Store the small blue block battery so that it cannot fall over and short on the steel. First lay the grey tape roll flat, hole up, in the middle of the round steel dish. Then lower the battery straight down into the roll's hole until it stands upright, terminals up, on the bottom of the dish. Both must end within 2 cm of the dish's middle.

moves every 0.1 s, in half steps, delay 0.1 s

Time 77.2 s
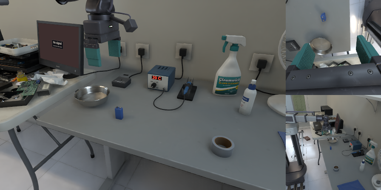C527 R475536386500600500462500408094e458487368

hold
R519500493
R547500485
R577500473
R596500466
R606500464
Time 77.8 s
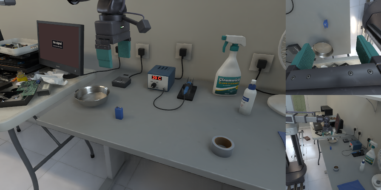C527 R488536382500600500462500408094e470487364

R608500463
R611500462
R609500461
R612500460
R609500461
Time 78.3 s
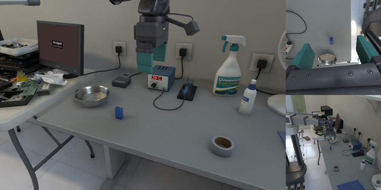C527 R515536372499600500462500408094e495487358

R607500462
R607500462
R608500463
R608500463
R606500464
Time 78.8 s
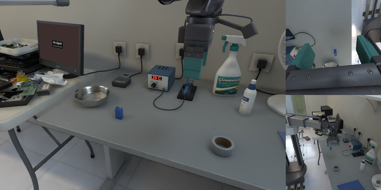C527 R542536363500600500462500408094e520487351

R598500467
R584500472
R569500475
R545500484
hold
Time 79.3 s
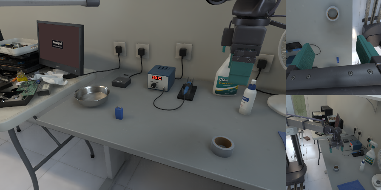C527 R561536356500600500462500408094e539487346

hold
hold
hold
hold
R500506500e500506500
R500518500e500518500
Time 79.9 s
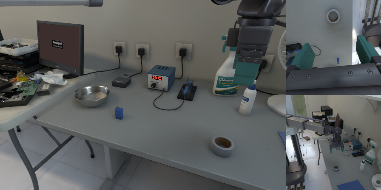C527 R562536356500600500462500408094e539487346

R500532500e500532500
R500544500e500542500
R500552500e500548500
R500562500e500550500
R500562500e500548500
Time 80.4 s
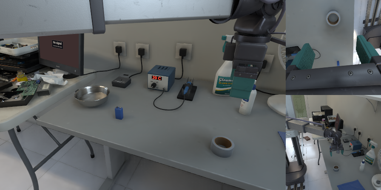C527 R562546356500600500462500408094e539498346

R500562500e500548500
R500560500e500548500
R500562500e500548500
R500562500e500548500
R500562500e500548500
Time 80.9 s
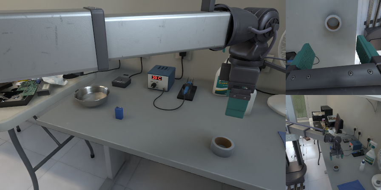C527 R562559356500600500462500408094e539510346

R500562500e500548500
R500560500e500548500
R500562500e500548500
R500562500e500548500
R500560500e500548500
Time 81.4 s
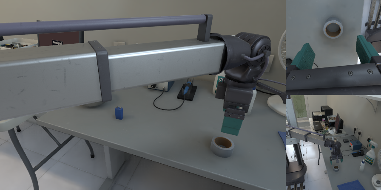C527 R562571356500600500462500408094e539523346

R500562500e500548500
R500558500e500548500
R500548500e500548500
R500536500e500536500
hold
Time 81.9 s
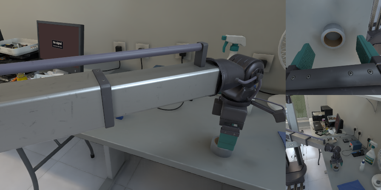C527 R562583356500600500462500408094e539534346

hold
hold
R500502500
R500516500e500516500
R500532500e500532500
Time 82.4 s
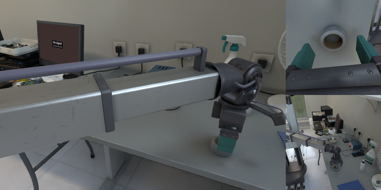C527 R562584356500600500462500408094e539536346

R500546500e500544500
R500548500e500548500
R500538500e500538500
R500520500e500520500
hold
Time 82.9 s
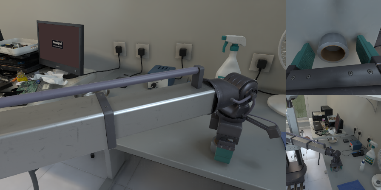C527 R562594356500600500462500408094e539545346

hold
R499500502500500500496
R498500504500500500460
R498500504500500500460
R499500502500500500460
R499500502500500500463
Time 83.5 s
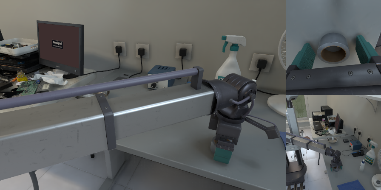C527 R561594356500600500462500408083e538545346

hold
hold
hold
hold
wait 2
R500494500
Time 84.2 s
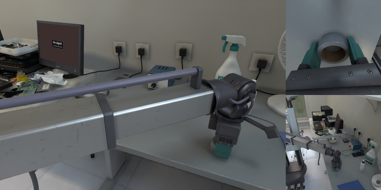C527 R561594356500600500462500408059e538545346

R500482500e500482500
R501464498e500466500
R501450498e500454500
R500440500e500450500
R500438500e500450500
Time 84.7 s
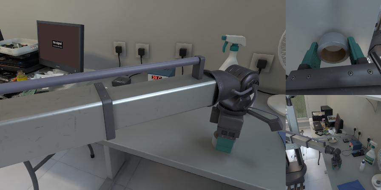C527 R561585356500600500462500408059e538537346

R500444500e500452500
R500456500e500456500
R500474500
hold
R500502500
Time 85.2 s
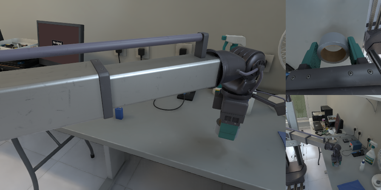C527 R561577356500600500462500408059e538528346

hold
hold
R472500518500488500500
R443500537500476500500
R414500554500466500500
R404500563500462500500
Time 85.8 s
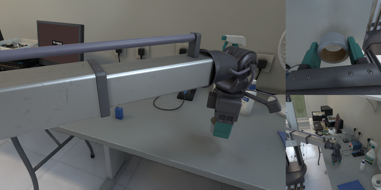C527 R554577361500600500472500404059e529528351

R397500566500458500500
R397500566500458500500
R398500565499458502500
R395500567501458503500
R397500566502458501500
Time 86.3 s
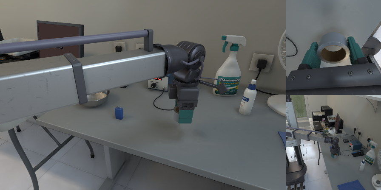C527 R529577377500600499507499400059e506528365

R395500567502456501500
R395500567500456500500
R395500567499458502500
R397500566499458502500
R397500568499458502500
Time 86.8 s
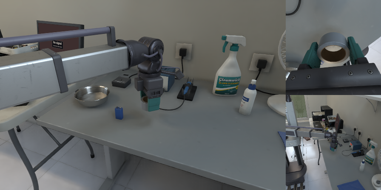C527 R503577394500600500543499410059e483528378

R397500566502458501500
R398500566502458501500
R397500568502456501500
R397500566500458500500
R397500566500458500500
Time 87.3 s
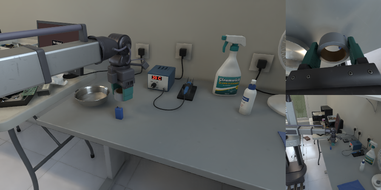C527 R477577411500600500573500431059e460528392

R398500565499458502500
R404500563501460503500
R410500559502464501500
R426500549502470501500
R443500537500476500500
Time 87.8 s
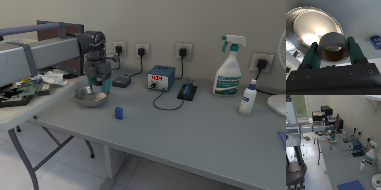C527 R454577426500600500591500459059e441528405

R468500520
hold
hold
hold
hold
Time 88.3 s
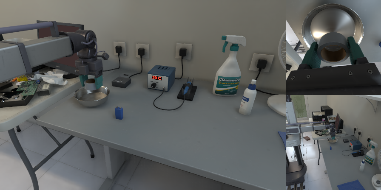C527 R448577430500600500594500467059e437528407

hold
R500510500e502510501
R500526500e502528501
R500546500500498500500e502542501
R500554500e502548501
R500554500e502550501
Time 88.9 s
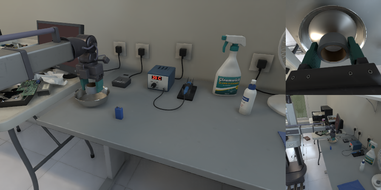C527 R448584430500600500595500467059e438535407

R500546500e502546501
R500530500e502530501
hold
hold
R499500502500500500519
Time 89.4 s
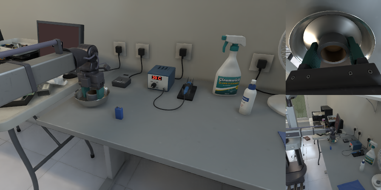C527 R448590429500600500595500467059e438542407

hold
hold
hold
hold
hold
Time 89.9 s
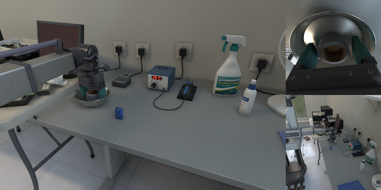C527 R448590430500600500595500467078e437542407

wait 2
R500498500
R500488500e502488501
R500470500e502470501
R500454500e502458501
R500446500e502450501
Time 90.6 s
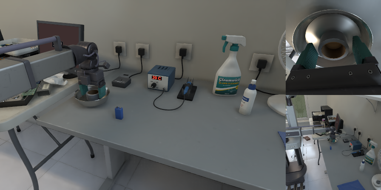C527 R448585430500600500595500467078e437537407

R500450500e502450501
R500462500e502462501
R500480500e502480501
hold
hold
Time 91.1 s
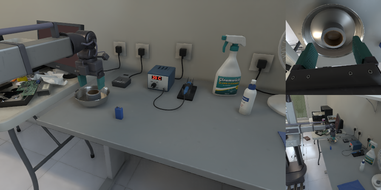C527 R448578430500600500595500467078e437529407

R521502479500500500479
R545500457
R564500435
R572500428
R576500423
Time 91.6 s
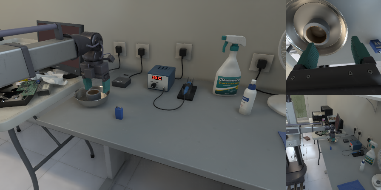C527 R459578419500600500595500467065e447529397

R579500422
R577500422
R576500423
R564500435
R547500453
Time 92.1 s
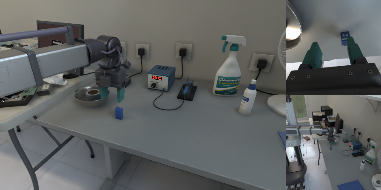C527 R477578400500600500595500467057e462529381

R525500476
hold
hold
hold
hold
R500510500e500510500
